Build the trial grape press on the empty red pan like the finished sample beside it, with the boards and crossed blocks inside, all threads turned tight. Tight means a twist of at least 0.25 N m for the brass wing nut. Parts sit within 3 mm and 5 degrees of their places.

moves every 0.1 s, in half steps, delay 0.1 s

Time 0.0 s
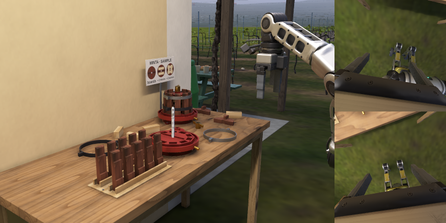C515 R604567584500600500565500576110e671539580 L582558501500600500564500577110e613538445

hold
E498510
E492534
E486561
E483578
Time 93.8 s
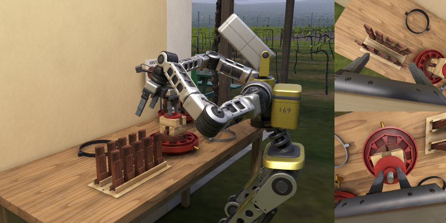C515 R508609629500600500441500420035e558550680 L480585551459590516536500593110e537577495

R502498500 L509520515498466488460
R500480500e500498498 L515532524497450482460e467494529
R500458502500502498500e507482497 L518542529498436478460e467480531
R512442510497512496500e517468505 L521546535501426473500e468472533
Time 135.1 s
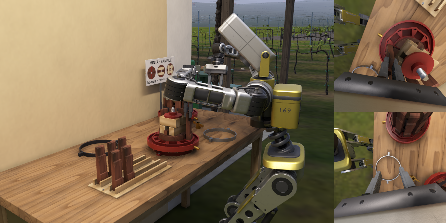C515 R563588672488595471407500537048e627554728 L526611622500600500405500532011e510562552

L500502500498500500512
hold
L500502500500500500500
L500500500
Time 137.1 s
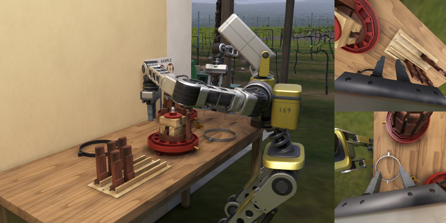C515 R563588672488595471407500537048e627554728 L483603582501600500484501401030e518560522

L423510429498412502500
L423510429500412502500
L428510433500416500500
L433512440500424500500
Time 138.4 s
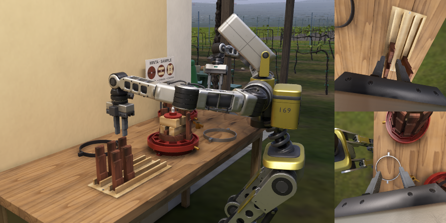C515 R563588672488595471407500537048e627554728 L455610557500600500580500441030e517564521

L500500500
hold
L502504500
L505510503
L505518505
L503526504
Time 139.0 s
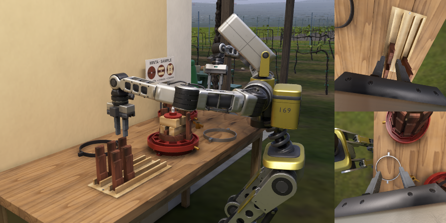C515 R563588672488595471407500537048e627554728 L456612558500600500580500441030e517564521

L502530502
L500532500
L500526500
L500516500
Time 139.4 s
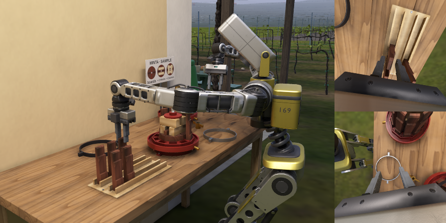C515 R563588672488595471407500537048e627554728 L456618558500600500580500441030e517567520

L500506500500500500470
hold
hold
hold
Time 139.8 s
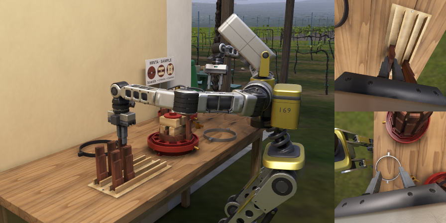C515 R563588672488595471407500537048e627554728 L456620558500600500580500441011e517567520

L500486500
L500466500
L501448506500506500500
L505442513498518500500e500470512
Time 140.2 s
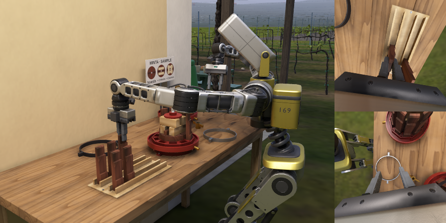C515 R563588672488595471407500537048e627554728 L456615558500600500580500440011e517566520

L508452531498536500500
L514470552500558500500
L520486572500574500500
L524492581500580500500
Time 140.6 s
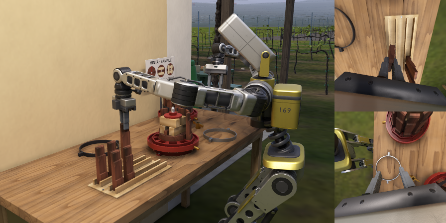C515 R563588672488595471407500537048e627554728 L459606567500600500555500417011e517561524

L525494585500582500500
L523496585502584500500
L523496585502586500500
L524496583500586500500
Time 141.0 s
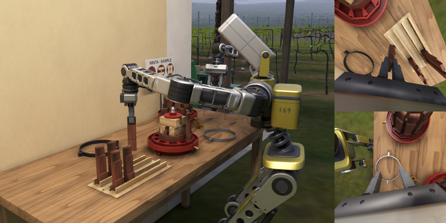C515 R563588672488595471407500537048e627554728 L464605585500600500495500400011e514561533

L524494583500584502500
L523494585500584500500
L523494585500584500500
L525496585500584500500
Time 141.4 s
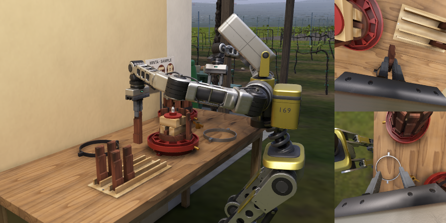C515 R563588672488595471407500537048e627554728 L469604604500600500436500423011e511560545

L524494581500584500500
L523494579500582500500
L521496575502576502500
L519496568502568502500
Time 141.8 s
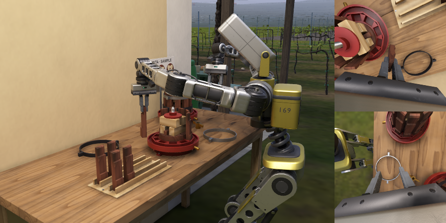C515 R563588672488595471407500537048e627554728 L474603622500600500403500475011e511560560

L515496556500558500500
L513496548500550500500
L512498540500540500500
L508498531500532500500
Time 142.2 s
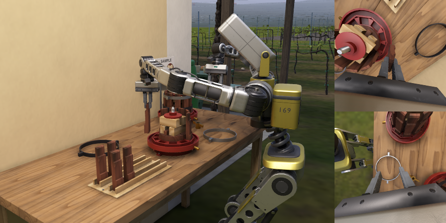C515 R563588672488595471407500537048e627554728 L477602634500600500402500518011e513560571

L506498521500522500500
L504498511500512500500
L501500504
hold
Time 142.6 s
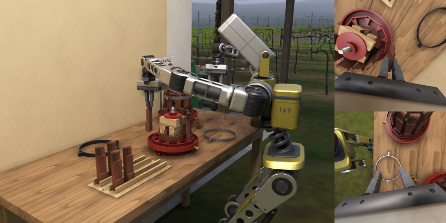C515 R563588672488595471407500537048e627554728 L479602638500600500405500531011e515560577

L500500500
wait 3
L521506492500502502500
L542512486e487496452
L548512483
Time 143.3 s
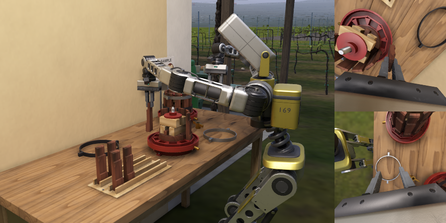C515 R563588672488595471407500537048e627554728 L480602637500600500405500532011e514560575

L540510486
L525508491498500498500
L513510495
L506518499
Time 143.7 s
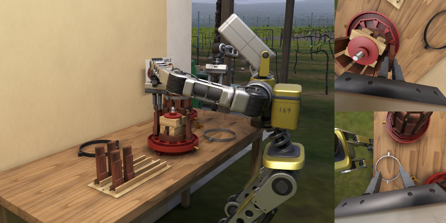C515 R563588672488595471407500537048e627554728 L489605634499600500405499532011e512560567

L500524500
L500526500
L502524500
L502516500
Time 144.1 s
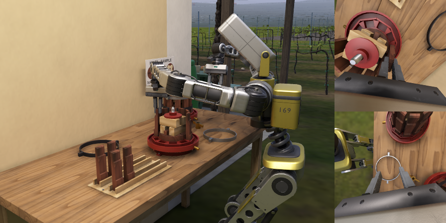C515 R563588672488595471407500537048e627554728 L489610634500600499405500532011e511562566

hold
hold
L500500500500500500512
hold
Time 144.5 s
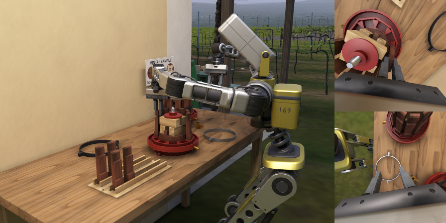C515 R563588672488595471407500537048e627554728 L490612634499600499405500532011e511563566

hold
hold
L500496500
L500478500
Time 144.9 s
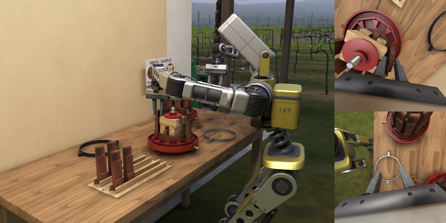C515 R563588672488595471407500537048e627554728 L489612634499600499405500532023e511563566

L500458498
L498444492
L494442479500502500500
L485462446500506500500
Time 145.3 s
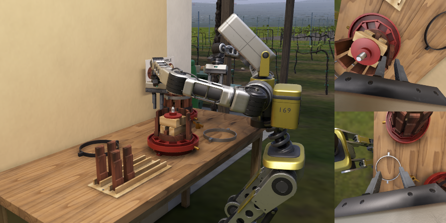C515 R563588672488595471407500537048e627554728 L489602633499600499405500532023e512559566

L477488411500508500500
L471502392500510500500
L470508388500510500507
L472510387500510498500
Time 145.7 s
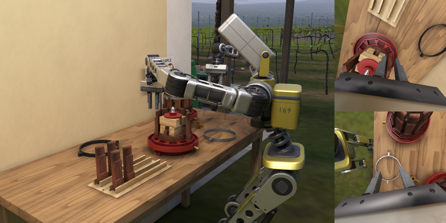C515 R563588672488595471407500537048e627554728 L484599613499600500408499538023e511558551

L472510387500510498500
L470508386500510500500
L470508386500510500500e525508420
L470510388498510500500
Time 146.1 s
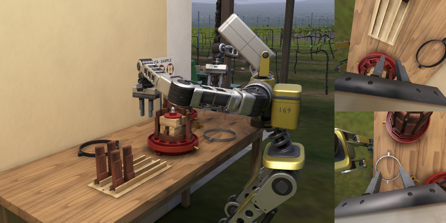C515 R563588672488595471407500537048e627554728 L478601588500600500411499545030e514562530

L470508388498510500500
L470508388500510500500
L470508386500510500500
L470510386498510500500
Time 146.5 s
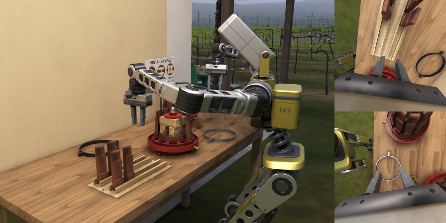C515 R563588672488595471407500537048e627554728 L471603563500600501415499552030e520565515

L470510390498510500500
L474512397500508500500
L477514411500508500500
L483522436498506500500
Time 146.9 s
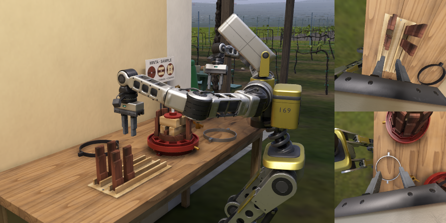C515 R563588672488595471407500537048e627554728 L465606540500600501418500558030e526568507

L489528463498504500500
L495520485
L499508496
hold
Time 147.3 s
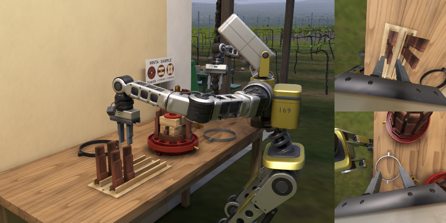C515 R563588672488595471407500537048e627554728 L463610532500600500420500560030e528570504

hold
hold
L502506502
L505514503500498500500
L505522503
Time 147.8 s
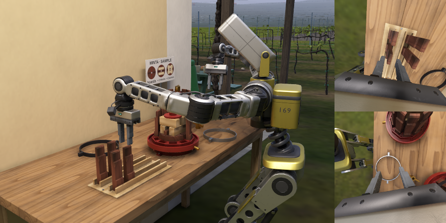C515 R563588672488595471407500537048e627554728 L463611533500600500420500560030e528570504

L503528504
L500532502e505504495
L500530500e505504495
L500520500e504500497
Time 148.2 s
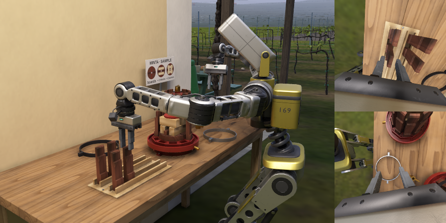C515 R563588672488595471407500537048e627554728 L464617533500600500419500559030e529571503

L500510500500500500470e504502497
hold
hold
hold
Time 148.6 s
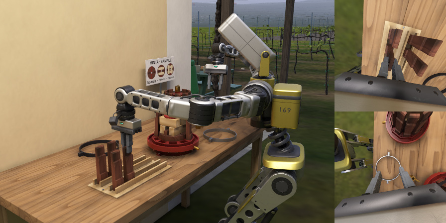C515 R563588672488595471407500537048e627554728 L464619533500600500419500559011e529572503

L500498500
L500478500
L500456502
L508444511500502500500
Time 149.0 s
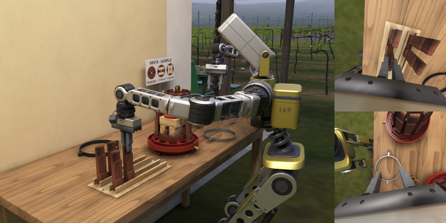C515 R563588672488595471407500537048e627554728 L464616533500600500419500559011e529571503

L521442522500504500500
L542458549500506500500
L563478573500510500500
L576490585500512500500
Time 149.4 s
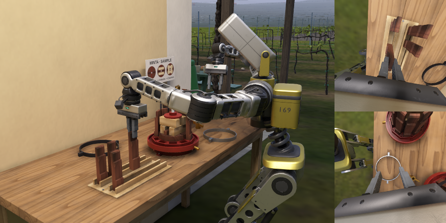C515 R563588672488595471407500537048e627554728 L471606541499600500422500562011e529569503

L578492589502510500500
L579494591502510498500e494488509
L579496593500512498500
L581494592500512500500
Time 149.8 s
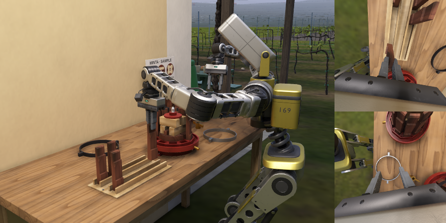C515 R563588672489595471407500537048e627554728 L488604560499600500427500569011e529568503

L581494592502512500500
L581494592502512498500
L579496593502512498500e468476553
L576496587500510498500
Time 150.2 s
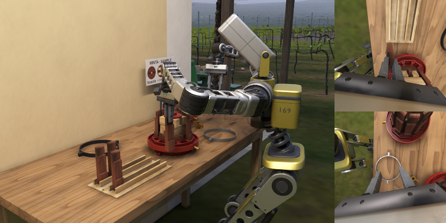C515 R563588672488595471407500537048e627554728 L505603581499600500434500575011e523565511

L571494582500510500500
L561494572502510500500
L550496558502508498500
L537498542
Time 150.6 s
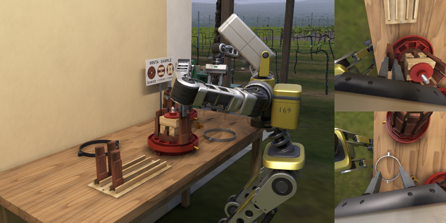C515 R563588672488595471407500537048e627554728 L520602597499600500440500580011e517559525

L526498532500504500500
L518498519
L508500509
L503500504
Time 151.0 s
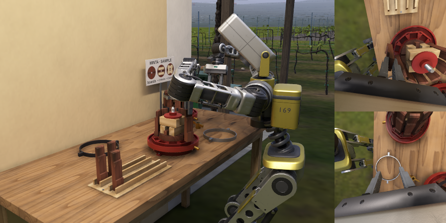C515 R563588672488595471407500537048e627554728 L525602603500600500442500581011e514557533

hold
hold
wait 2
L487508519e496496513
L474514536
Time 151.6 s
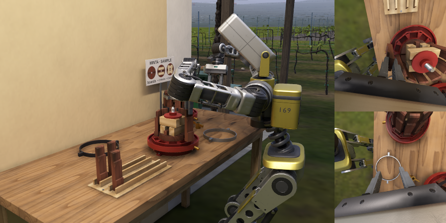C515 R563588672488595471407500537048e627554728 L525602603500600500442500581011e514557533

L471514540
L476512533
L486508521
L492508512
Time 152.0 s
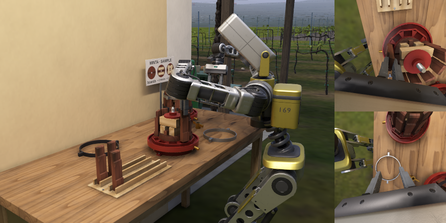C515 R563588672488595471407500537048e627554728 L520605611500600499442500581011e513558540

L497516505
L500524500
L500526500
L498524502
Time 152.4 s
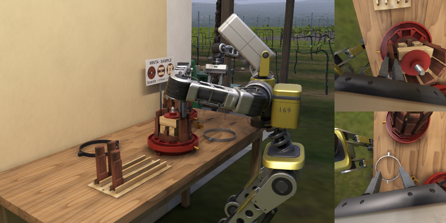C515 R563588672488595471407500537048e627554728 L519608613500600500442500581011e512560541

L500516502
hold
hold
L500504500502502500512
